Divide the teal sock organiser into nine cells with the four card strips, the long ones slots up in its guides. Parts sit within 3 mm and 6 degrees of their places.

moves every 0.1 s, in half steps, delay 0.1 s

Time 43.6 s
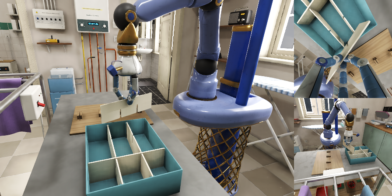C520 R485552385500600501441499581000t500491646i505504645m495504646e554467421

R491504433498536501500
R492510435498530501500
R494516439497520499500
R496518461497510499500
R497516483
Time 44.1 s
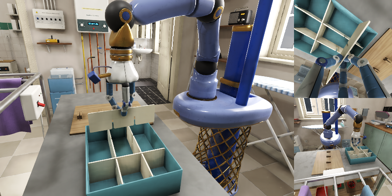C520 R483554368500600500467500594000t500491646i505504645m495504646e550478411

R500510496
R501504497
hold
hold
hold
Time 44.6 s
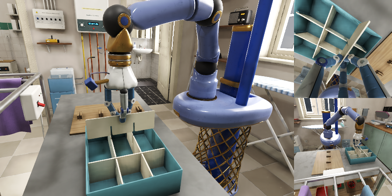C520 R483557365500600500468500595000t500491646i505504645m495504646e549480410

R498502501498500504500
R499504503495500508500
R500502504495500508500
R501502502496500505500
R498506501498500504500
R500510500
